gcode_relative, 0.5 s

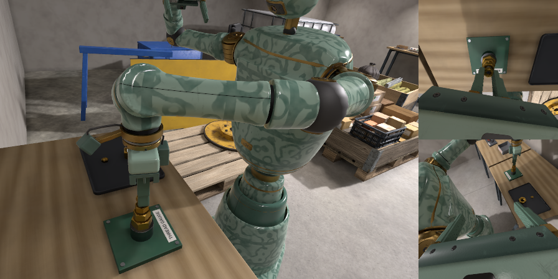R 300 -240 389, 13 77 -62, 98 -20 -4, 110. L 623 204 118, -1 1 -100, -30 -95 -1, 18. Camera 763 567 476, -53 -69 -50, -83 55 13

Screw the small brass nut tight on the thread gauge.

T1 G91 G1 X-0.1 Y-0.1 Z0.0
T2 G91 G1 X0.0 Y-0.5 Z0.7 A-0.4 B0.8 C-60.1 S10.3
